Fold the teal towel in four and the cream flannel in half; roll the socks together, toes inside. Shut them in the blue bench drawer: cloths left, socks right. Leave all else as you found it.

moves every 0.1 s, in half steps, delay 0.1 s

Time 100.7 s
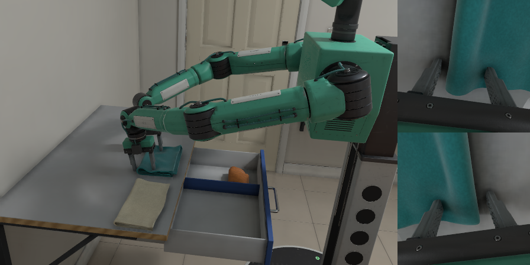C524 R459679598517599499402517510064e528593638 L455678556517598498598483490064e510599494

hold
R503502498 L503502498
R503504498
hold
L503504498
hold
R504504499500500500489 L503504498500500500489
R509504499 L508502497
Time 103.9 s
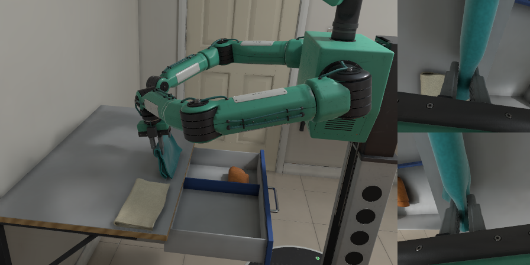C524 R475657591515599499402515509012e532580654 L471655549515599499598485491016e508589469

R579456452501502509500e506476516 L577454446500500507500
R587474446501502509500e503482508 L586472442500500507500
R594492442503500508500 L591492439500502507500
R595492441502500506500 L592492436500502507500e531494421
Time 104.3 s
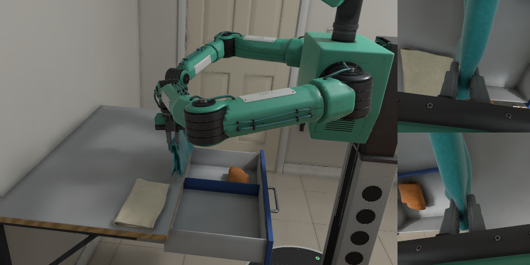C524 R491648581508600499401508510012e534574658 L487646539508600499599491491016e511584451

R599500439502500506500 L595500434499500506500e534490424
R597504440500502507500 L596502435500500507500
R595514444500502507500 L593512438500500507500
R590520447500502507500 L586518442499500506500
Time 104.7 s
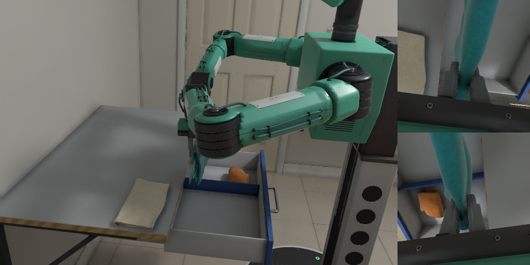C524 R510648568503600500401503511012e532573655 L506646526503600500599497490016e518583435

R585536450 L583534444
R579548452 L578546448
R575558454 L575558450500502500500
R575560457 L573560451
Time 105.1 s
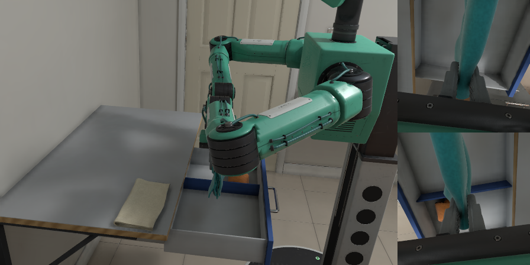C524 R527655557500600500401500511012e529579646 L523653515500600500599500490016e525587424

R575562457 L573562451
R570558460 L568556454e540522463
R547538476 L545538470
R517514493
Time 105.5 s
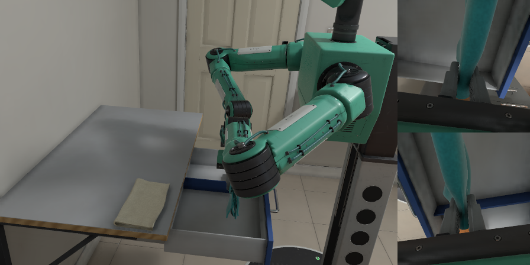C524 R542667547500600500401500511012e526590635 L537666506500600501599500489016e534593415

hold
L500498500
hold
hold
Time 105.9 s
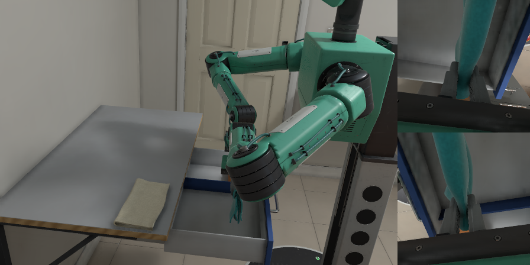C524 R544669546501600500401501511012e526592633 L539667504501600500599499489016e535593414

R502532503 L502532499
R499566506 L500566500498500501500
R492582506501502504500e508540490 L493580500498500504500
R482576505502502511500e507534488 L483576500499500510500
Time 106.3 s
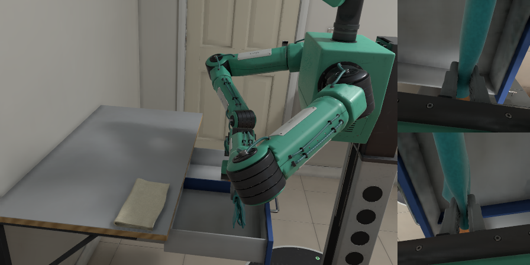C524 R544676546501600500401501511012e527596633 L539674504501600500599499489016e536597415

R468568507503500519500e505530487 L469568501502500518500
R455562508503500527500e504524485 L455560504502500525500
R443554509503500529500 L443554505503500529500
R437548511504500531500 L438550505502500532500
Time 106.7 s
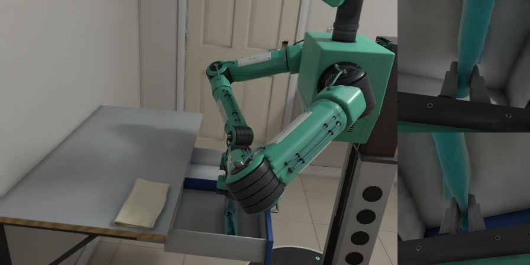C524 R537691546490599501401490512012e528602630 L532689505490600501599510489016e536604417

R433546511503500534500 L435544507503498534500
R433542511503502534500 L432540507503498534500
R430534511503502534500 L432534507503500534500e498524516
R430526511503500534500 L432528507503500534500e497520517
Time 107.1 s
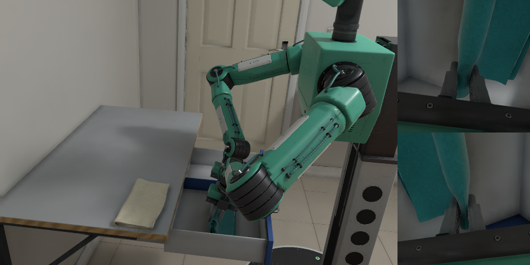C524 R524700548469595504406469511012e529606627 L519699506469595504594531490016e537610420

R435522510504500531500 L435520507502500532500
R439518510503500529500e500510483 L438516505502500528500
R445512508502500525500 L446512505503500522500
R451508509502500518500 L452510503501498516500
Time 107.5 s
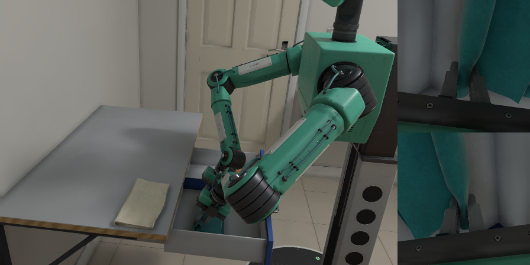C524 R511706549450587506414450510012e529609624 L506704508450586506586551490016e537614423

R470504508502500511500 L471504503501498509500
hold
L499498498499500503500
hold
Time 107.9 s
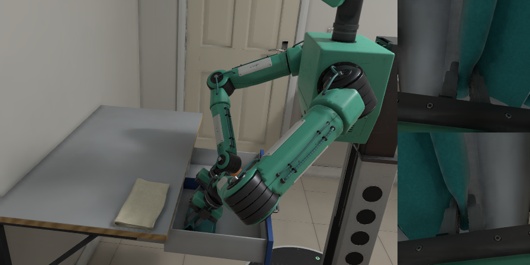C524 R504707550444582506418443509012e529610623 L499705509444583507582556491015e537616424

hold
R504494502501502502510 L504494499500500500510
R507488503501502502525 L506488498500500500522
R513480501 L511478498
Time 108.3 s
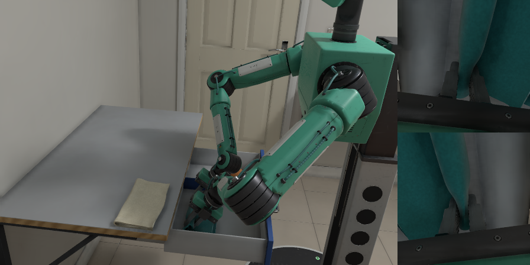C524 R504707550443582507418443510022e529610623 L499705509444582507582557491019e537616424

R514472500500500500506 L516470499498498501506
R519452499499500498500e491472508 L519452499499498498500
R522432500499500496503e487458513 L520432501499500496503
R522414500499500488500e485442520 L520414501499500488500
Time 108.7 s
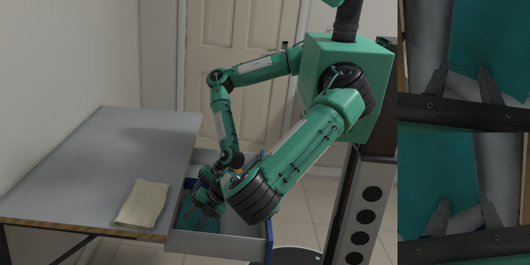C524 R507701550444582507418443510043e528607624 L502699508444583506582556491043e537613422

R519404499499500481504e485434524 L519402499498500482503
R514394500497500478500e487426528 L513394498497500478500
R508396497498500475503 L506394491496500476503
R489412488497500478500 L486410478496500476500
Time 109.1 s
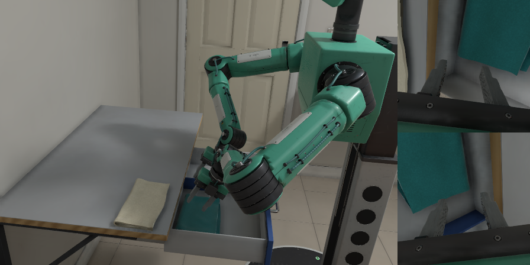C524 R510681550453588506412453511050e525593629 L506680508453588505588547490049e536602417

R468432481498500479503 L464428461497500478504
R448450472499500481500 L442444445498500479500
R433460465498500482500 L429454437498500482500e514444474
R429468463498502482500 L422466434498500482500
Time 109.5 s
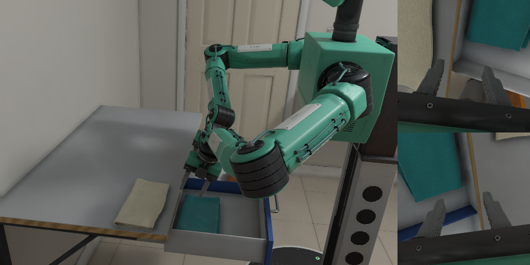C524 R504666546467594504406467511056e523583630 L499664500468595503594532489056e537589411

R428474464498502482500 L421474433498500482500
R425484464498500482500 L419484429498500482500
R424492462496500483503 L418492428499500484503
R425496464496500483500e494514437 L419500429496500483500
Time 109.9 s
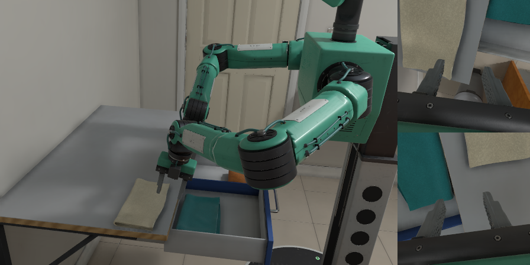C524 R488661538481598503403480512056e522582622 L482659485481598502597519489056e539582407

R429496466497500485500e496512433 L424502433497500485500
R457498479499500491500e497506449 L452500460499500491500
R486498493e500506478 L484498484
hold
